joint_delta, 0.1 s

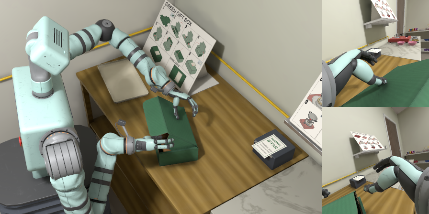R joints 5 14 -46 137 -39 -92 139, 404 -119 200, 90 27 -34, 39 -84 38, 53, tips 12 7 105, 18 72 105, 3 72 106. L joints 81 54 -93 97 14 -4 119, 539 26 142, -6 -67 -74, -90 36 -25, 52, tips 13 -7 105, 17 -72 105, 4 -72 105. Torso joints 269. Base. Camera 66 -1131 1372, 22 69 -69, 95 -32 -2

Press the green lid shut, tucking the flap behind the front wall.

R544507488517538484394500t500500500i500500500m500500499 L499501501501499499500504t499503500m500500500 B500500500
